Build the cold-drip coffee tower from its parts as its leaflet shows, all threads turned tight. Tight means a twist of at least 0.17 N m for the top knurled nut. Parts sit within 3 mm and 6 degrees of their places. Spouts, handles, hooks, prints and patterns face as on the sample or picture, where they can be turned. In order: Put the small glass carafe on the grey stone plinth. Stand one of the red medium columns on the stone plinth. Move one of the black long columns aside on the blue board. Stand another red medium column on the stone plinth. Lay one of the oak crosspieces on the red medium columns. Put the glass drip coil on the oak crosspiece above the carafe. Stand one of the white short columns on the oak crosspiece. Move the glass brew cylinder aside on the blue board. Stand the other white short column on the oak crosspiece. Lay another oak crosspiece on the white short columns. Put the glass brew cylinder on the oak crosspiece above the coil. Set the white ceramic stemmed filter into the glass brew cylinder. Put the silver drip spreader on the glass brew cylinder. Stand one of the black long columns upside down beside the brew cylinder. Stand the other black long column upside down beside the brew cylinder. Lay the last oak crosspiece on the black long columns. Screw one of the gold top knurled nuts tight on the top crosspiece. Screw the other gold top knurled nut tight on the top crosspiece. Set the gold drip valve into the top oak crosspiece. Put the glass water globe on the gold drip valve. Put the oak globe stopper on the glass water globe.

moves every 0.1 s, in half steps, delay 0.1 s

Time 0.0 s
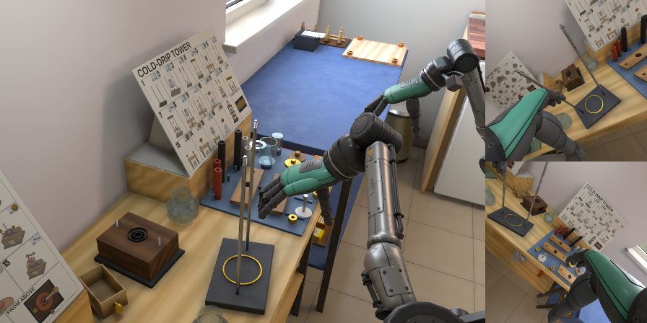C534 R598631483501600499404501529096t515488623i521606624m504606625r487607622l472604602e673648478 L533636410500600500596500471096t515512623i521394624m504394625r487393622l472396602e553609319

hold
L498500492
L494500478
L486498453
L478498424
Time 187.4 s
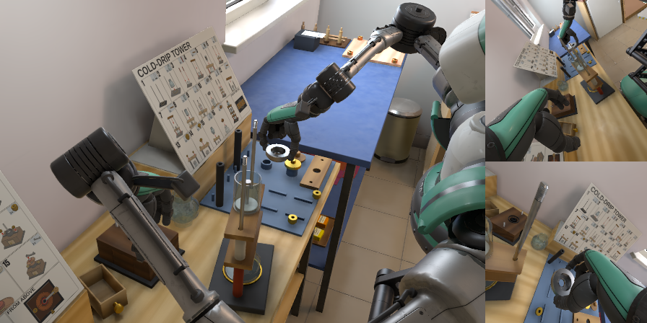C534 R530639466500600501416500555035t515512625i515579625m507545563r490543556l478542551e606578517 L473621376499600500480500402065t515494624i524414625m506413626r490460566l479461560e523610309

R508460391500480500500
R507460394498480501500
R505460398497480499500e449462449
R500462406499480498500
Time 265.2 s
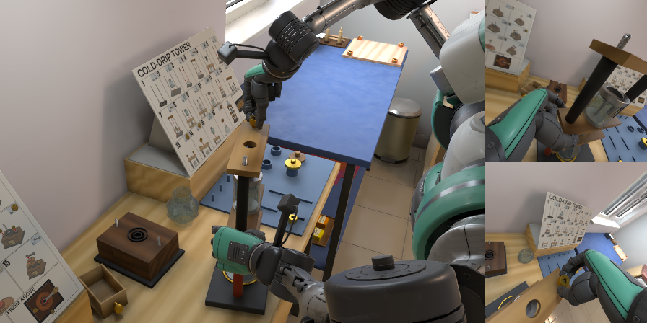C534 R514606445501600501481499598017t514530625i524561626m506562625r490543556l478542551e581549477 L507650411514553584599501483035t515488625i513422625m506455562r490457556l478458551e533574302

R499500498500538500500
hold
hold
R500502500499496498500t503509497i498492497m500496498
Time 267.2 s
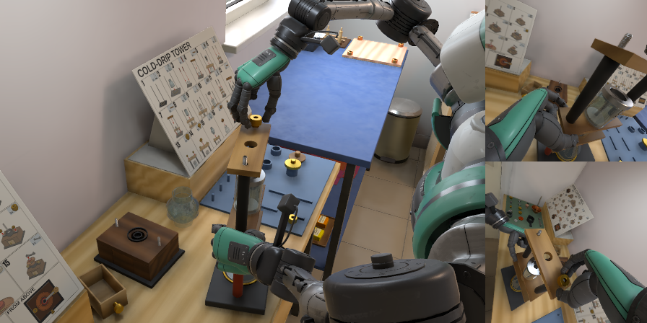C534 R514607445501600502414502448030t515525625i524569625m506569625r490540565l478539559e598572512 L507650411513553584599501484035t514488625i517422626m506455562r490457556l478458551e533574303

R497500499499392498500
R497500499499392498500 Lt503467493
R497502499500392500500e424522451
R499500498500392500500
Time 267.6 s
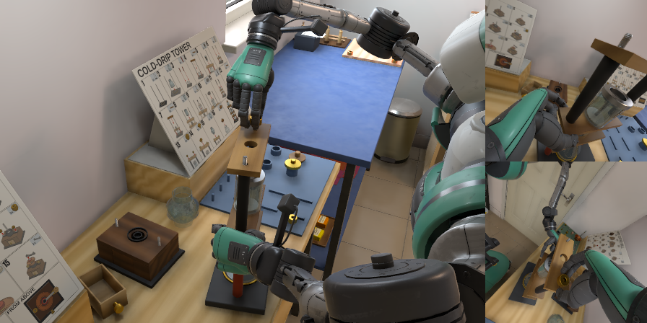C534 R514607445501600501474502403030t515525625i524569625m506569625r490540566l478539559e586581508 L507650411513553584599501484035t514488625i517422626m506455562r490457556l478458551e533574303

R501500497500394500500
R501500497500410500500e437498429 L500500500500500500500
R499500498502430499500
R500498500502460499500
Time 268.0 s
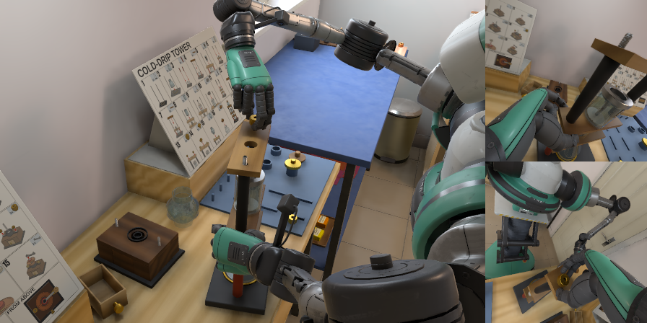C534 R514606445501600500545500411030t515525625i524569625m506569625r490540566l478539559e572583495 L507650411514553584599501484035t515488625i517422626m506455562r490457556l478458551e533574303

R503502501502484499500 Lt503467493
R501500502
hold
hold
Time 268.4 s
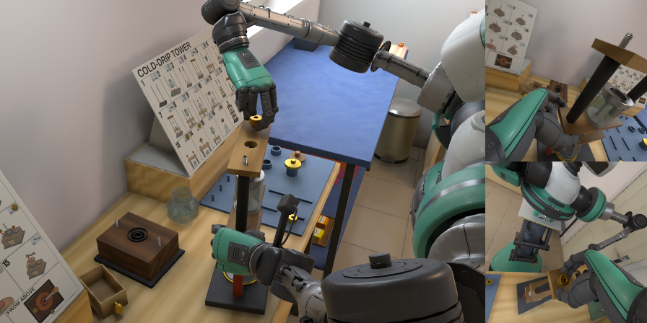C534 R514606445501600501561500421030t515525625i524569625m506569625r490540566l478539559e568583490 L507650411514553584599501484035t515488625i518422626m506455562r490457556l478458551e533574303

R500498500500504500500t500504499i499498500m500497500
R500498500500506500500t500506499i499496500m500495500 Lt504467492
R501498502500508500500t500506500i500496500
R503500501500508500500i500496500m500495500
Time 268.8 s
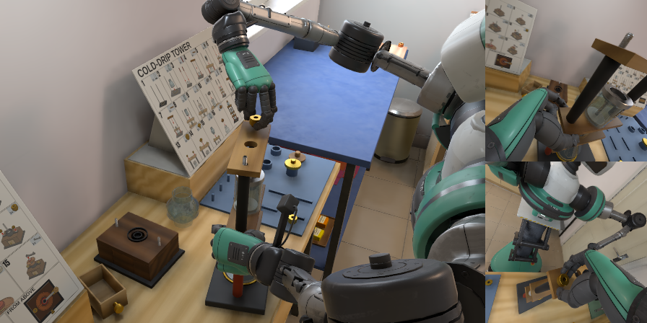C534 R513606445501600501559500419024t515528624i523567625m506566625r490540566l478539559e569583490 L507650411514553584599501484035t516488625i518422626m506455562r490457556l478458551e533574303

R501500502500508500500t500503500i500501500m500495500
R500500500500512500500t500499500m500495500
R500500500500528500500t500503499i500498500m500499499
R501500502500546500500t501508498i500495499m500498498r500500498l501501499e533498541
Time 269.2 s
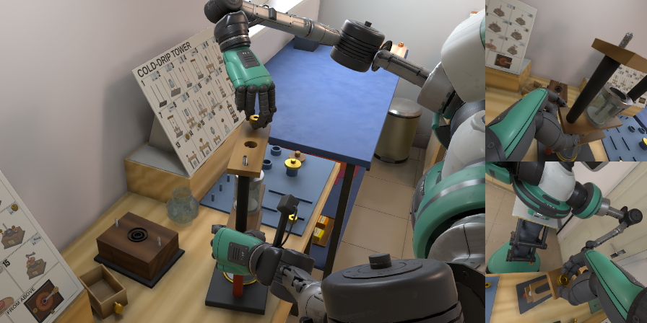C534 R514606445501600501553500416020t515530625i524567625m506562626r490540566l478539559e570583492 L507650411514553584599501484035t516488624i518422626m506455562r490457556l478458551e533574303

R502500503501572502500r500500497l501501497
R502500503501596502500t501506499i499498500r500500497
R504498502498608501500i499497499r500500497l500500498e581486569
R503498501498608501500t502507498m500497499r500500497l500500498
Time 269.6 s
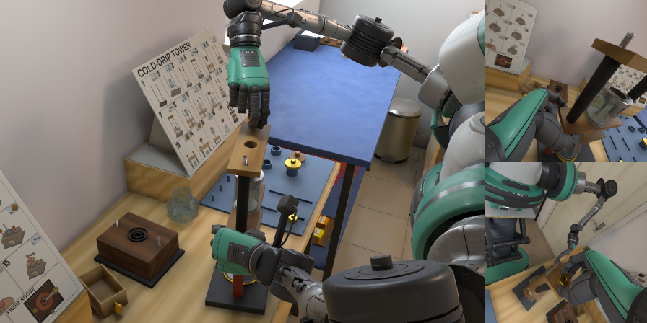C534 R514607445501600502508502400017t514532624i524565625m506562625r490540563l479540557e579583502 L507650411514553583599501484035t517488624i518422626m506455562r490457556l478458551e533574302

R503498501498608501500t503508498i499495499m500496499l500501498
R503500498498610501500t503509498r500501497l501501498e568456526
R503498498499610503500t503510497i499495499m500496498l501501498
R503498498501608502500r500501497l500501498
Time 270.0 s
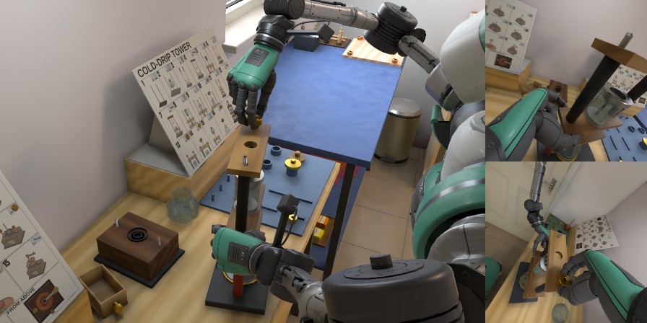C534 R514607445502600501435502424016t514532624i523565625m506562625r490540560l479540554e594576511 L507650411514553583599501484035t516488624i517422626m506455562r490457556l478458551e533574302

R502498496500608500500l500500498
R502498496500608500500r500501498l500501498e502430461 Lt504467493i501532491
R501498497501608502500
R500498496503610501500e470430429
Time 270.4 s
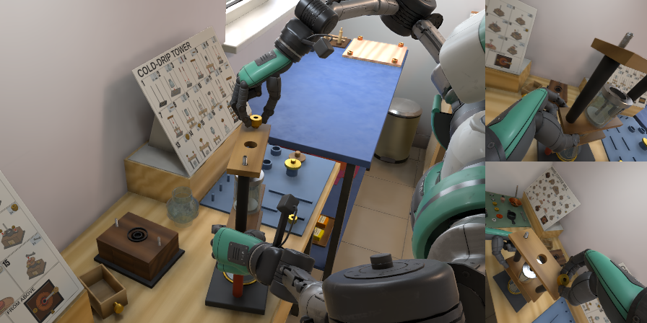C534 R515607446502600500400502491016t514532624i523564625m506562624r490541557l479541552e599564508 L507650411514553583599501484035t516488624i516422626m506455562r490457556l478458551e533574302

R500498496503610501500t504510497m500496499r499501499
R498498497503610501500e450446409
R498498497503610501500
R496498498502610499500e445472405
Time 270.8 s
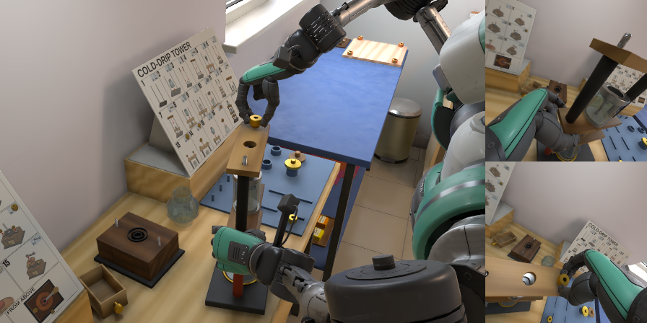C534 R515607446501600500423501563016t514532624i523564625m506562625r490542556l478542551e592552493 L507650411514553583599501483035t517488624i514422625m506455562r490457556l478458551e533574302

R496498498502608499500
R496498498502606499500
R496498498502592499500e455510432
R497498499502572499500 Lt502467493
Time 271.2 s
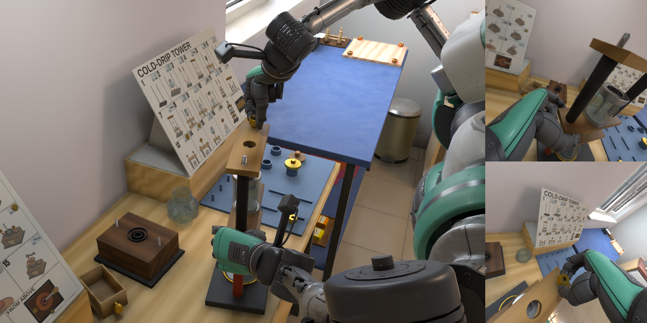C534 R515607445501600500488500599016t514532624i523564625m506561625r489542556l478542551e581549476 L507650411514553584599501483035t517489624i514423625m506455562r490457556l478458551e533574302

R498498501502542499500
R498498501t505510497r500501500
hold
Lt501467493i505532491
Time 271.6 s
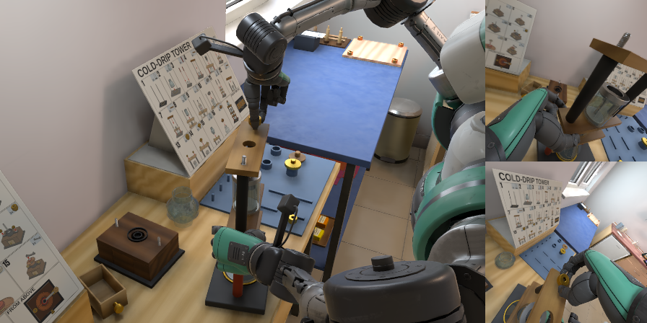C534 R514607445501600501522499598016t514532624i523564625m506561625r490543556l478542551e576551469 L507650411514553584599501483035t517489624i514423625m506455562r490457556l478458551e533574302

Rt503508498i500496499m500497499
R498498501500496500500t501503500i500499500m500499500
R498498501500490500500t500499500i500501500m500501500
R498498501500474500500t500499500i500501500m500502500
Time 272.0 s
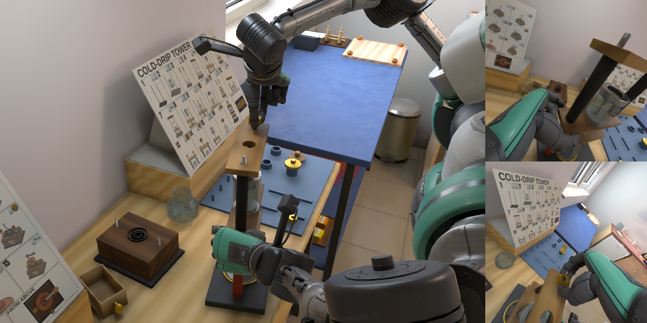C534 R514607445501600501521499598017t515531624i524565625m506561625r490543556l478542551e576550469 L507650411514553584599501483035t516488624i515422625m506455562r490457556l478458551e533574302

R498500501500456500500t500498500i500502500m500502500
R500500500502432499500t500498500i500503500m500502500e533488541
R501498502502412499500t500497500i500504500m500504500
R501498502499402498500i500501500e549496571
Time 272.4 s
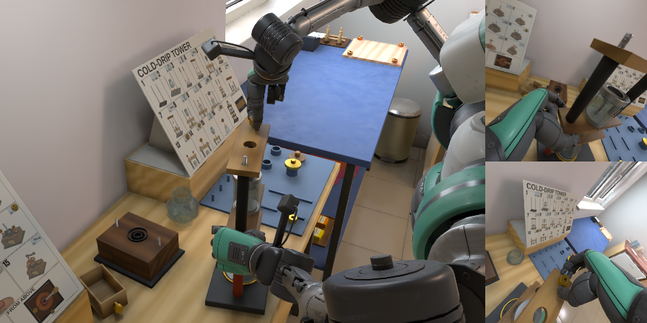C534 R514607445501600501491499600022t514529624i524567625m506564625r490543556l478542551e580549475 L507650411514553584599501483035t516489624i515422625m506455562r490457556l478458551e533574302

R501498502499400498500 Lt501467493
R501500502500400500500t501499500m500502500r500500503l500500502
R501500502500400500500t501499500r500498506l501498505e548534583
R501500502498402501500r500499503l500499503
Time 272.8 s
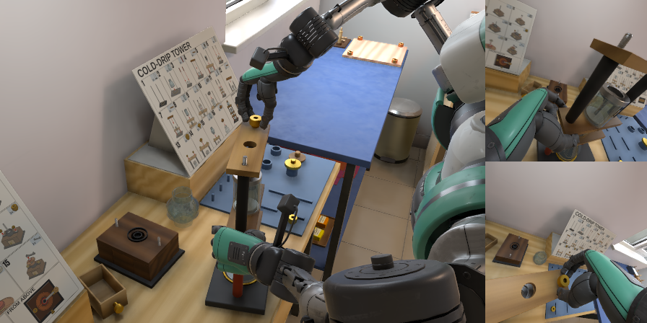C534 R514607446501600501428500570027t514526624i523568625m506568625r490543557l478542551e590551490 L507650411514553584599501483035t516488624i515422625m506455562r490457556l478458551e533574302

R501500502498402501500t500499500i500501500r500498505l501498505
R498500501500400500500t500499500r500499504l500499504e533556564
R498500501500400500500r500499504
R498500501499402498500l500500502
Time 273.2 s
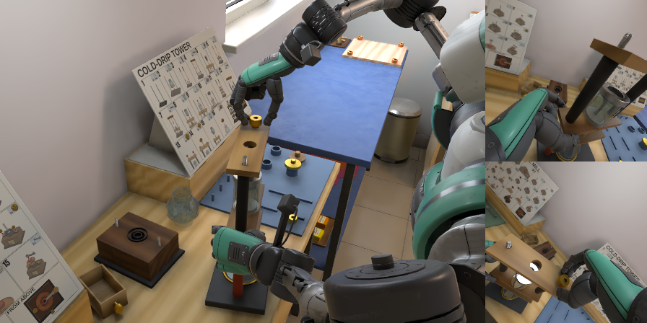C534 R515607445501600502400501506029t515525624i524569625m506569625r490541563l479540557e598561505 L507650411514553584599501483035t516488624i515422625m506455562r490457556l478458551e533574302

R498500504499402498500r500500502
R497500502499400498500
R497502502497400499500e463550502
R497502499497400499500
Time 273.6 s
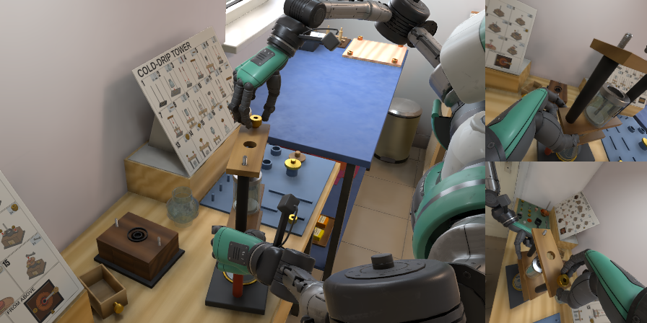C534 R514607445501600502421502439029t515525624i524569625m506569625r490540566l478539559e597573512 L507650411514553584599501483035t516488624i515422625m506455562r490457556l478458551e533574302

R499500498500400500500
R499500498500400500500e431524461
R499500498500398500500
R499500498500398500500 Lt500467493
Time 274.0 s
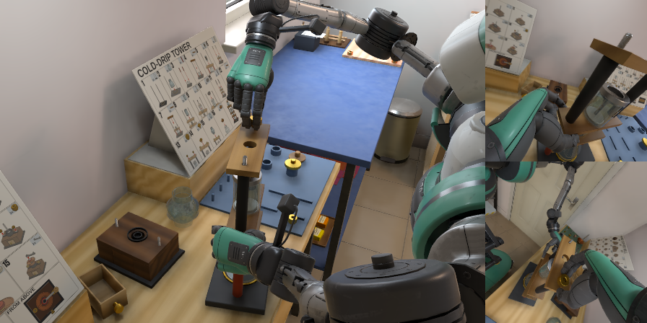C534 R514607445501600501481501402029t515525624i524569625m506569625r490541566l478540559e585581507 L507650411514553583599501483035t516488624i515422625m506455562r490457556l478458551e533574302

R499502498502402499500
R499500498502416499500e443494432
R499500498502434499500
R500498500502462499500
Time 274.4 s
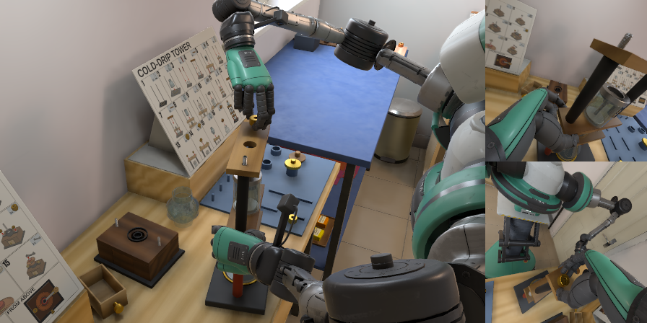C534 R514607445501600500547500412029t515525624i524569625m506569625r490541566l478540559e572583494 L507650411514553584599501483035t515489624i515422625m506455562r490457556l478458551e533574303

hold
R500500500
hold
Rt500503500i500497500m500497500
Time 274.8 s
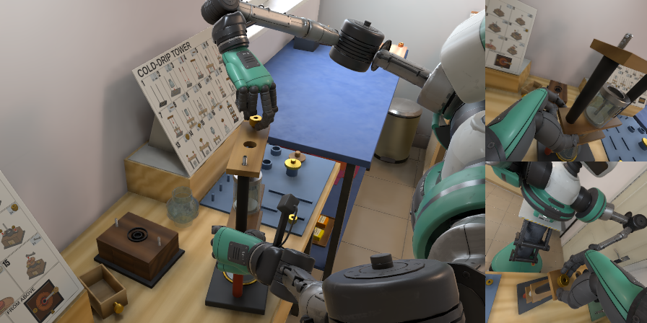C534 R514606445501600501561500421029t515525624i524569625m506569625r490541566l478540559e568582490 L507650411514553584599501483035t515489624i515422625m506455562r490457556l478458551e533574303

R500500500501504502500t500505500i500495500m500495500
R498500501501506502500i500495500m500495500
R498500501500508500500t500504500i500494500m500495500
R497500499500508500500t500504500i500499500m500495500
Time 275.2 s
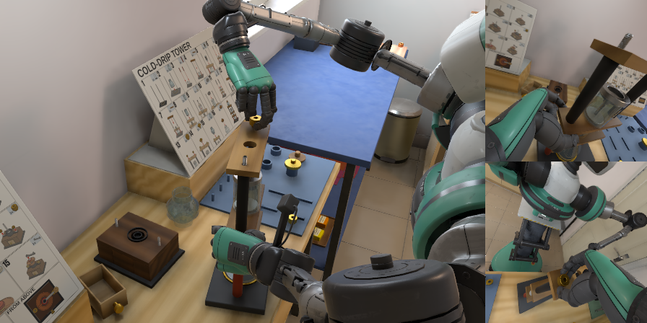C534 R514606445501600501559501419021t515529624i524566626m506564625r490541566l478540559e569582490 L507650411514553584599501483035t515488624i515422625m506455562r490457556l478458551e533574303

R498500501500508500500t500504500m500498500
R498500501500512500500t500503499i499496499m500499499r500500499
R500500500500526500500t501506498i499492498m500497498r500500497l501500498
R500500500500546500500t501506498m500496498
